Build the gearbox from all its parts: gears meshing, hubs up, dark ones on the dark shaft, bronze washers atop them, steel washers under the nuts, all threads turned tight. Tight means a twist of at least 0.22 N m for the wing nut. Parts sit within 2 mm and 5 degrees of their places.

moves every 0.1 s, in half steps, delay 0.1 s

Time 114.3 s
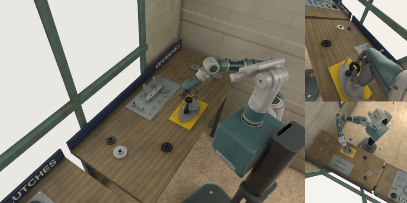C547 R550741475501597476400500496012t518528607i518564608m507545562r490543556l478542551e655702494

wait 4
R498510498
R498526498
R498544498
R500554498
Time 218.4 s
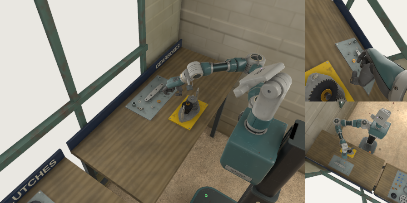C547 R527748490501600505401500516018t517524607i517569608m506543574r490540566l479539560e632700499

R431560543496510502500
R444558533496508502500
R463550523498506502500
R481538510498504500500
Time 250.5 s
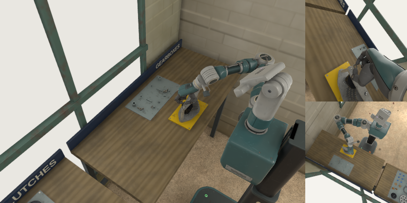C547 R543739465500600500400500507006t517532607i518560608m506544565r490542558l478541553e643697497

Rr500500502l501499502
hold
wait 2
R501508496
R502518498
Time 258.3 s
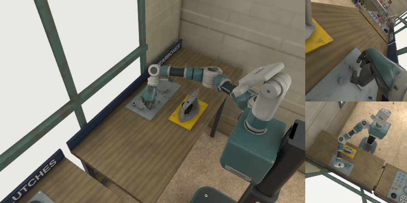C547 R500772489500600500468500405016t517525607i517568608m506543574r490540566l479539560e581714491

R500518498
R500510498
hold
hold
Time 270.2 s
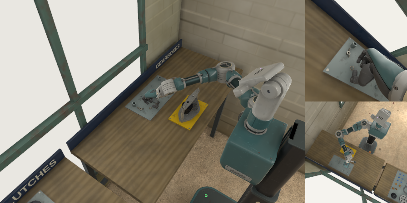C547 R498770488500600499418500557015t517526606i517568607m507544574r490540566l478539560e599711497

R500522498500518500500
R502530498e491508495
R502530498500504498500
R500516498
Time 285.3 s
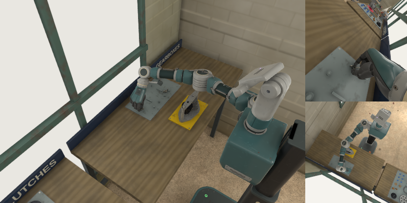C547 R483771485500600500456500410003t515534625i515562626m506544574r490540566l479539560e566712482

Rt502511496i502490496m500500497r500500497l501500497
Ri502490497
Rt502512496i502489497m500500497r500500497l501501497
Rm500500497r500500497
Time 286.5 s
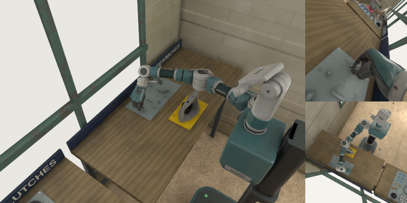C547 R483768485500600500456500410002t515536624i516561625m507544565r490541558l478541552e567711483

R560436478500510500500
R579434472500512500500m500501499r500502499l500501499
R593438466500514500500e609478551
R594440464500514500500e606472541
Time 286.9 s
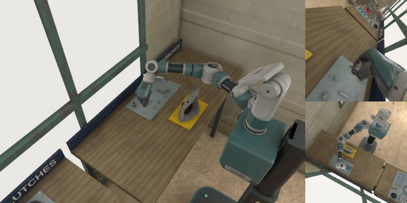C547 R493756482500600500451500413002t515536624i516561625m507544563r490542556l478542551e583707493

R596442464498514498500e603472532
R596446464498514498500
R596448464498514498500
R598450464500514500500
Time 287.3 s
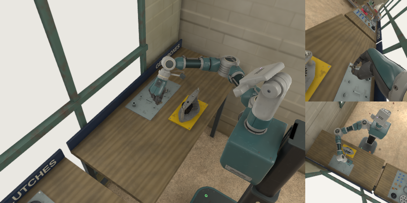C547 R512745475500600500442500419002t516536624i516561625m507545562r490543556l478542551e604702500

R598454464500514500500
R598458464500512500500
R589468467498510498500
R575478473498510498500
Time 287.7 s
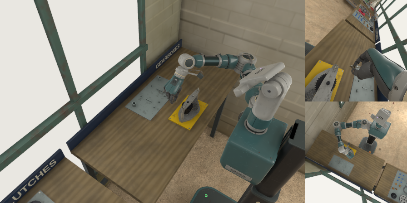C547 R532736468500600500435500424002t516536624i516561625m507545562r490543556l478542551e625698501

R550496480
R527508489500504498500
R509512495
hold
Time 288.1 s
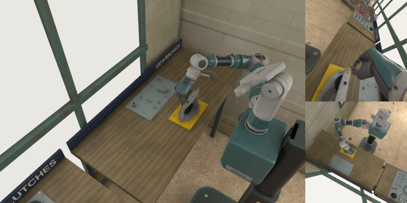C547 R543734464500600500431500428002t516536624i516561625m507545562r490543556l478542551e636697499

hold
hold
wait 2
R500498496t503510497
hold
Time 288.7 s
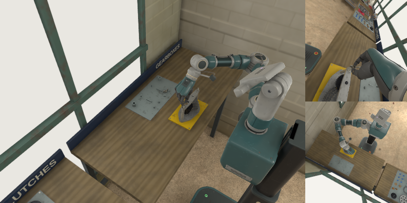C547 R543735464501600499431500428002t516536624i516561625m507545562r490543556l478542551e637697499

hold
hold
R502508500500500502500
R504516501
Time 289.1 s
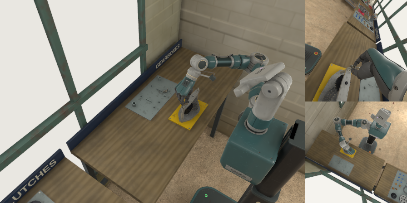C547 R543735464501600500431500428002t517536624i516561625m507545562r490543556l478542551e636697499

R504518501
R502514498e508496499
R500512496
R500510496t500510497
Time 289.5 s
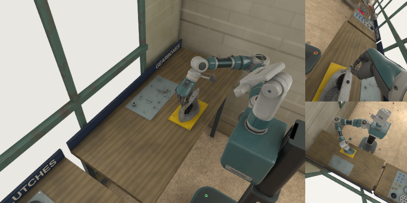C547 R544738465500600499431500428002t517536624i516561625m507545562r490543556l478542551e638697498

hold
R502502498
hold
hold
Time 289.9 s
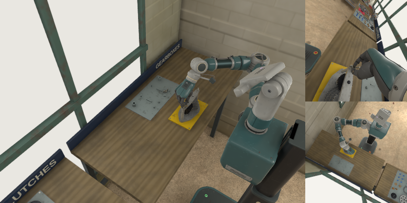C547 R544739465500600499431499428003t516536624i516561625m507545562r490543556l478542551e638697498

R500502496500504500500
R502506498500510500500
R502508498500518500500
R502506498500526502500
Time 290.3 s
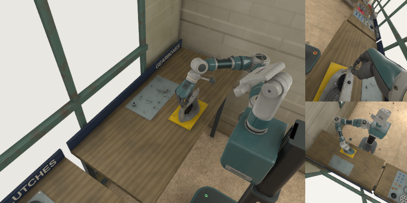C547 R544740465500600499429499430003t516536624i516561625m507545562r490543556l478542551e639697498

R501506496500530500500
R501504496500534500500
R501502496500536500500
R501502496500540500500
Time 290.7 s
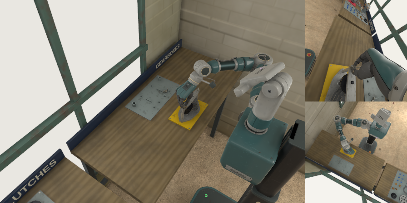C547 R544741465500600499416499445002t515536624i516561625m507545562r490543556l478542551e642697497

R502502498500538500500
R502502498500534500500t505510497i501488496
R500502498502522500500
hold
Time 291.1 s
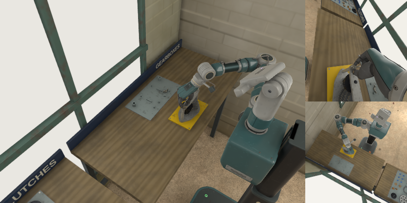C547 R544741465499600499405499468002t514536624i516561625m507545562r490543556l478542551e645696496

hold
R502500498500500500500
hold
hold
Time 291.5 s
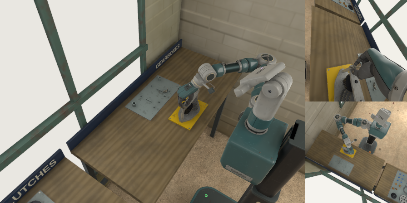C547 R544741465499600499404499473002t516535624i516560625m507545562r490543556l478542551e645696496

Rt502505498i501494498
Rt500499500i500499500
Ri500501500
Rt500498500i500501500
Rt500498500i500502500
R500500496t500497500i500502500
Rt500491500i500509499m500499504r500498504l500498503
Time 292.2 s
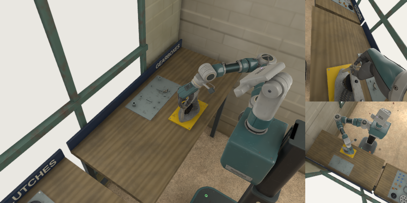C547 R544742465499600499404499472005t516534624i516563626m507545562r490543556l478542551e646696496

Rt500486500i500513500l500499503
Rt500487500m500500506r500498507l501497504
Ri499505500m500500506l501499505
Rm500500506r500500503l500500503
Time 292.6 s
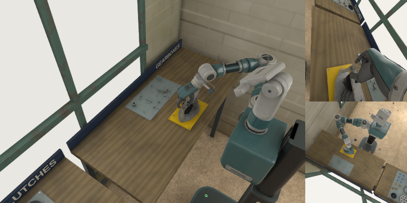C547 R544742465499600499404499473024t515521624i516575625m507544567r490541560l478540554e645696496

Rm500499505r500500502l500500503
R504496498r500500502l501499502
R510490499r500500502l501499502
R515488504r500500502
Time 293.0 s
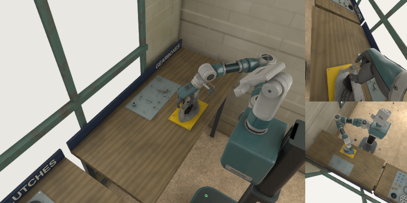C547 R544742465499600499404499472027t515517624i515576625m507544573r490541564l478539558e646696496

R513488508l500500501
R510492513
R506494513
R506498513
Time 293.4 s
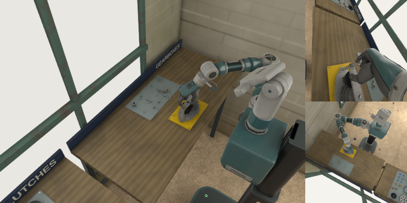C547 R546739467499600500404499472027t515517624i515576625m507543574r490540566l479539560e649695495

R508500513
R514500512
R520500512i500498500
R523500507
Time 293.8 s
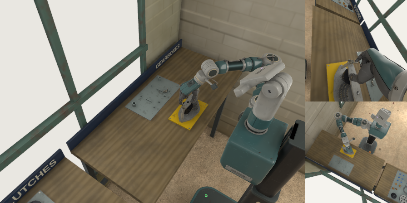C547 R548739469499600499404499472029t515517624i515578625m507543574r490541566l479539560e651695494

R524500499i501496500
R523500491
R523500487i501495500
R518500482i501494500
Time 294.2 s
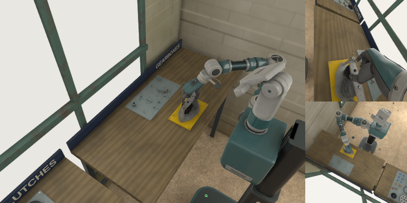C547 R552739470499600499404499473029t515517624i515580625m507543574r490541566l479539560e656694491

R513500478i501493500
R509500473
R502500471
R496500470
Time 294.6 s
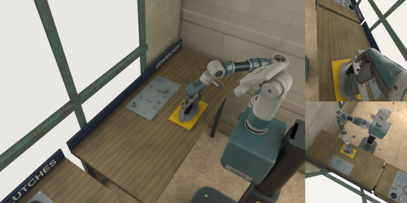C547 R555739467499600500404499473027t515517624i515574626m507543574r490541566l479539560e658694490

R491500473
R485500478i500502500
R480500482i500504500
R476500489i500506500
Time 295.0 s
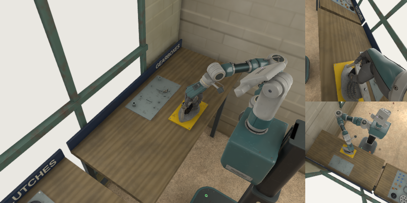C547 R553739463499600499404499473025t515517624i515570625m507543574r490541566l479539560e656694492

R477500495i500507500
R478500501i500508500
R479500509i499508501
R482500514i499507501
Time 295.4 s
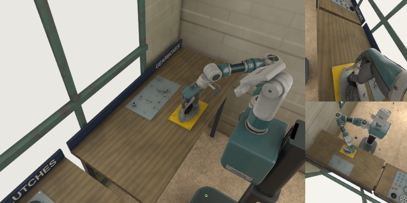C547 R550740462499600499404499472026t515517624i516572625m507543574r490541566l479539560e650695494

R486500518i499506501
R492500519i499504500
R498498520i499502500
R506498519
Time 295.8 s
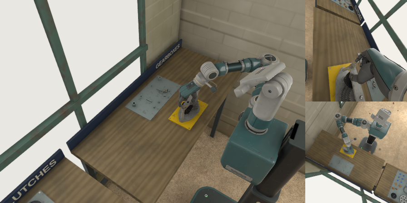C547 R546740466499600499404499472029t515517624i516580626m507543574r490541566l479539560e648696495

R512498517i499498500
R516500514
R519500510i499496499
R521500505i499494499
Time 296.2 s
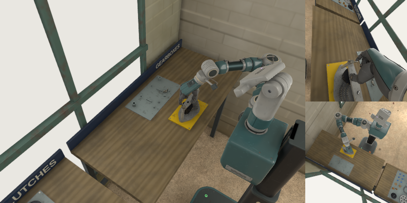C547 R548740469499600499404499472030t515517624i515582626m507543574r490541566l479539560e651695494

R524500499
R523500493i500493500
R523498487i501493500
R518498482i502492500
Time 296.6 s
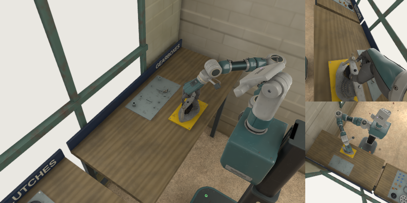C547 R552740470499600499404499473030t515517624i513580625m507543574r490541566l479539560e656694491

R513500476
R509500473i502494499
R502500471
R497500472i501498500
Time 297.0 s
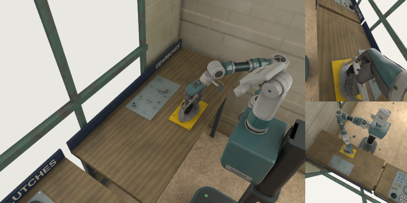C547 R555740467499600500404499473026t515517624i514574625m507543574r490541566l479539560e658694490

R489500475i501501501
R483500478i501503501
R480500482i500505501
R482500488i500506501
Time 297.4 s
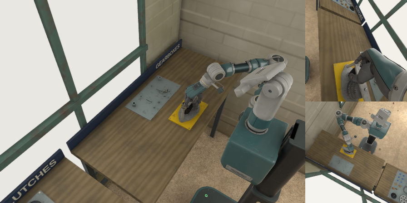C547 R553740463499600499404499473024t515517624i516570625m507543574r490541566l479539560e655694492

Ri500507501
Ri500507500
Ri499507500
Ri499507500
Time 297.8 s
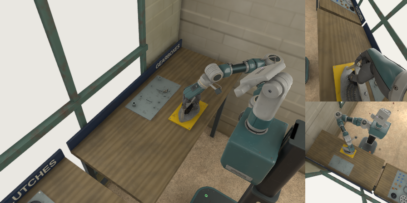C547 R551740462499600499404499472026t515517624i516573625m507543574r490541566l479539560e653695493

hold
Ri499506500
hold
hold
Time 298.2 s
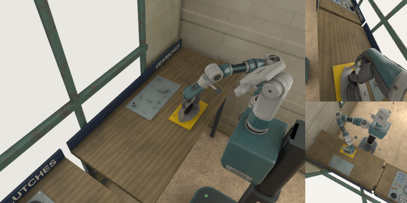C547 R551740462499600499404499472028t515517624i515576625m507543574r490541566l479539560e653695493

hold
hold
Ri499503500
hold
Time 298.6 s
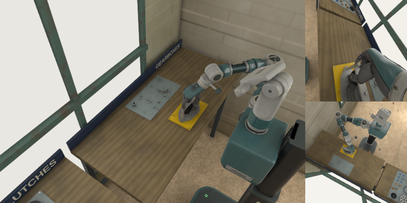C547 R551740462499600499404499472028t515517624i515577625m507543574r490541566l479539560e653695493

Ri499503501
hold
hold
R492500499i500502500
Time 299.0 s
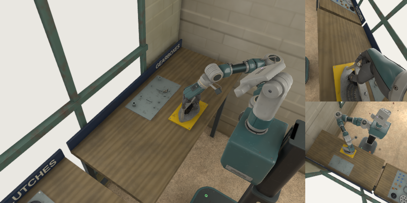C547 R551740462499600499404499472028t515517624i515577626m507543574r490541566l479539560e653695493

R482500500
R478500503
R479500509
R486500514
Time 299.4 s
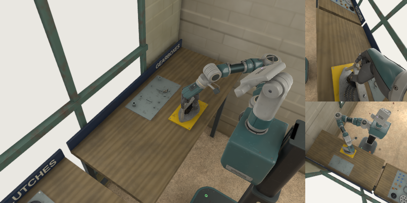C547 R549740462499600499404499472028t515517624i515576626m507543574r490541566l479539560e650696494

R490500517
R496498519i499502499
R500498520
R506500519
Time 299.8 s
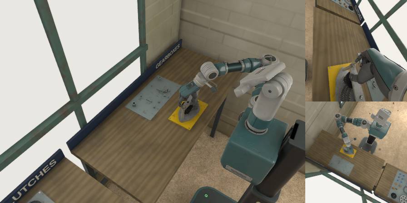C547 R546740466499600499404499472029t515517624i515579626m507543574r490541566l479539560e648696495

R512500517i499499500
R516500514i499497500
R519500510i499496500
R521500503i500495500
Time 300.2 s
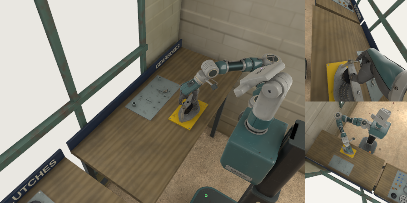C547 R548740470499600499404499472030t515517624i514581625m507543574r490541566l479539560e651696494

R522498497i500494500
R523498491i501494500
R523500487i501493500
R518500482i501493500
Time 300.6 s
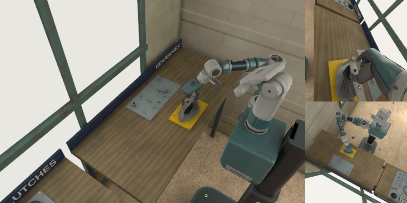C547 R551740471499600499404499473029t515517624i514580625m507543574r490541566l479539560e656694491

R513500478
R507500473i502495499
R503500473
R497500472i502498500
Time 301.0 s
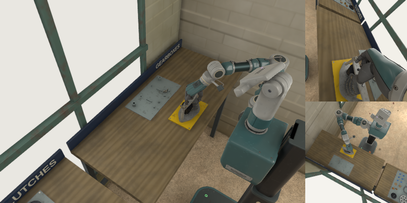C547 R555740468499600500404499473027t515517624i514575625m507543574r490541566l479539560e658694490

R491500475i501501501
R485500478i501503501
R482500482i500504501
R478500489i500505500
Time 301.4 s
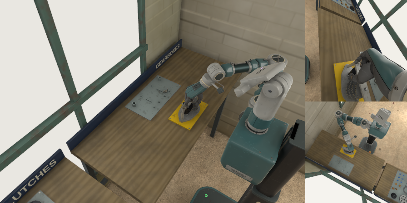C547 R554740463499600499404499473025t515517624i516571625m507543574r490541566l479539560e656695491

R477500493i499506500
R478500501i499507500e479498511
R478500505i499508501
R481498510i499507501
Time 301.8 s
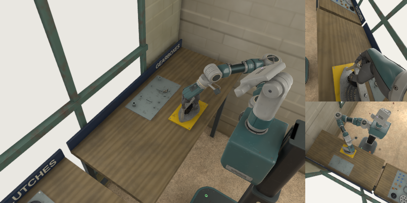C547 R549740462499600499404499472026t515517624i516573625m507543574r490541566l479539560e651696494

R486500514i499506500
R492500519
R497500521
R502498520
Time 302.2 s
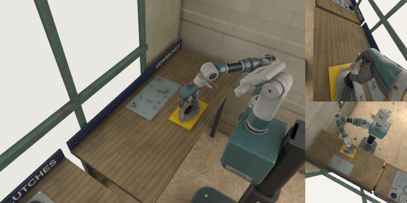C547 R546740465499600499404499472029t515517624i515579625m507543574r490541566l479539560e648696495

R506498519i499500500
R512500517i499498500
R516500514i499497500
R521500507i499496500
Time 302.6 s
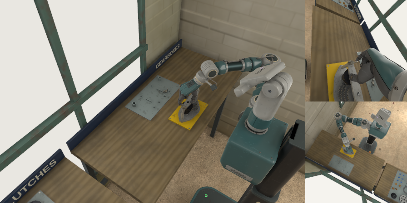C547 R547740469499600499404499472030t515517624i515581625m507543574r490541566l479539560e650695494

R522500501i500495500
R522500495i500493500
R521498491i501493500
R520498485i501492500
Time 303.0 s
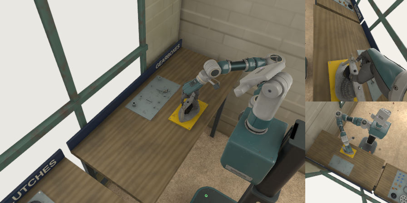C547 R551740471499600499404499473030t515517624i514581625m507543574r490541566l479539560e655694492

R516500482
R510500485i502493500
hold
hold
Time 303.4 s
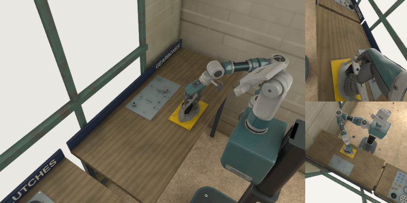C547 R554740469499600500404499473027t515517624i514575626m507543574r490541566l479539560e658694490

hold
Ri501499500
R499498494i501500500
R501498488i501501499
